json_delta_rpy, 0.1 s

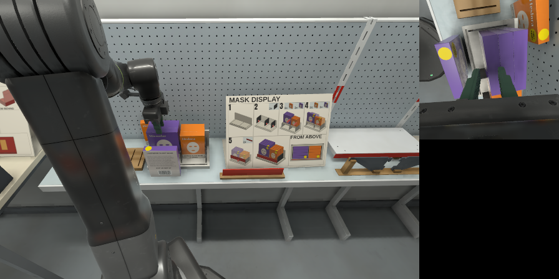R 469 -237 193, 12 -8 -99, 78 -61 14, 29. Base. Head -36 42. Camera -102 -50 653, 60 -43 -67, -59 -81 0

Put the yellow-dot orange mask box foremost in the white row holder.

{"arm": {"position": {"x": 10.7, "y": -1.4, "z": 2.7}, "rotation": {"roll": 0.7, "pitch": -1.4, "yaw": -6.0}}}
